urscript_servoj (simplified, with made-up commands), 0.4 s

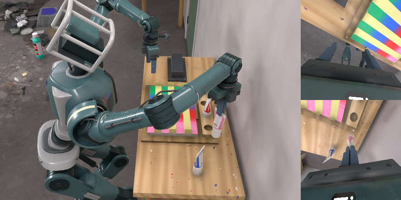R joints 135 34 -125 73 -55 96 -77, 514 -261 193, 0 -2 -100, 96 28 -1, 1. L joints 144 41 -119 116 -51 84 63, 356 159 151, 1 0 -100, 1 -100 0, 80. Torso joints 259. Base. Camera 47 -1014 957, 19 74 -64, 97 -25 1
right: servoj([2.3484, 0.5959, -2.1735, 1.2775, -0.9642, 1.6732, -1.3447])
right: rq_move(252)
left: servoj([2.5193, 0.7108, -2.0767, 2.0218, -0.8867, 1.4614, 1.0996])
left: rq_move(69)
set_torso([0.259])
set_base([0.000, 0.000, 0.0000])

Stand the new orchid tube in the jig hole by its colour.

right: servoj([2.3451, 0.4615, -2.1924, 1.2472, -0.8788, 1.6210, -0.9718])
right: rq_move(254)
left: servoj([2.5198, 0.7118, -2.0766, 2.0227, -0.8867, 1.4611, 1.0998])
